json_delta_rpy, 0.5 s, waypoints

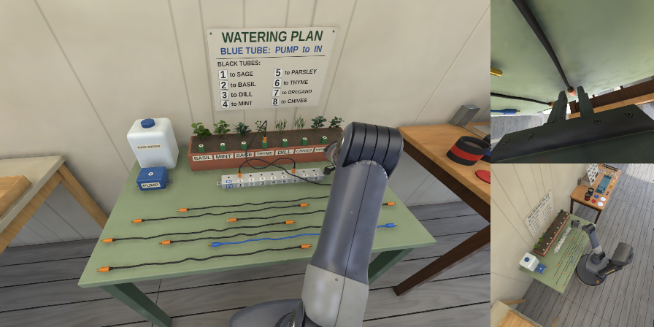R 507 -388 20, -17 -68 -71, 97 -23 -1, 22. Base. Head -6 41. Camera 25 144 609, 75 -7 -66, -10 -100 0

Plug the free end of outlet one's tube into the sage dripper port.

{"arm": {"position": {"x": 0.0, "y": 0.0, "z": -2.0}, "rotation": {"roll": 0.0, "pitch": -0.1, "yaw": 0.0}, "grip": 0.00}, "base": {"forward": 0.1, "left": 0.0, "turn_left": 0.0}}
